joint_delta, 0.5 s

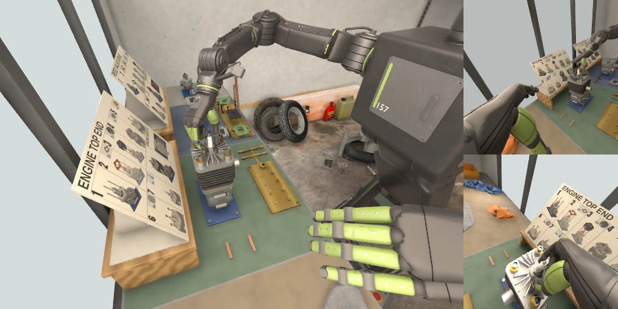R joints 104 50 -106 94 105 -46 16, 540 -156 255, -14 23 -96, 87 50 -1, 17, tips 16 24 124, 15 69 125, 6 43 74, -10 40 66, -21 40 59. L joints 79 87 -62 123 112 -47 16, 411 231 358, 4 -51 -86, -88 38 -27, 96, tips 7 30 114, 22 -117 119, 4 -118 124, -14 -119 117, -38 -123 85. Torso joints 458. Base. Camera 610 320 623, -20 -73 -65, -95 30 -4

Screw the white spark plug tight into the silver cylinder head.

R498501499503497503503501t500500500i500500500m500500500r500500500l499500499 Lt501500500i500500500r500500500l500499500 B500500500
